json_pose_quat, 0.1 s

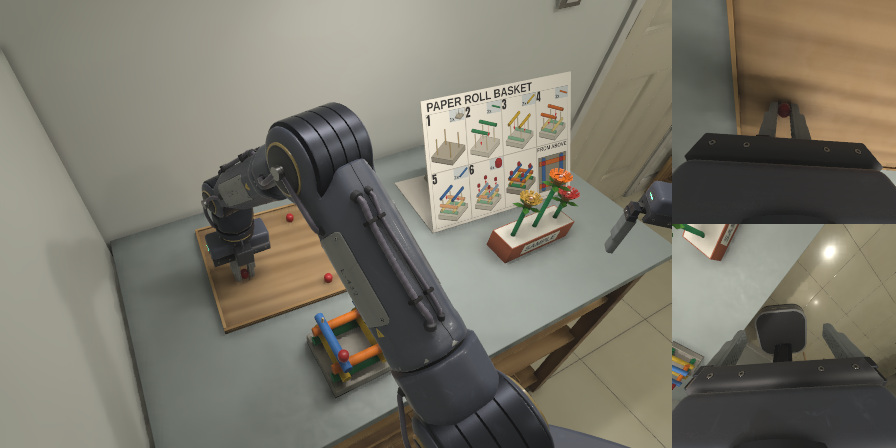R 441 -58 1049, 0 0 -100, 0 -100 0, 110. L 343 630 843, 0 0 -100, 69 -73 0, 17. Base. Camera -128 320 1557, 67 17 -72, 28 -96 4
{"right": {"position": [0.441, -0.058, 1.049], "rotation": [0.001, 1.000, 0.000, -0.001], "gripper": 0.110}, "left": {"position": [0.343, 0.630, 0.843], "rotation": [0.001, -0.930, -0.369, -0.002], "gripper": 0.017}, "base": [0.000, 0.000, 0.000]}

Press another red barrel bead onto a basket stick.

{"right": {"rotation": [0.000, 1.000, 0.000, -0.001]}, "left": {"gripper": 0.000}}
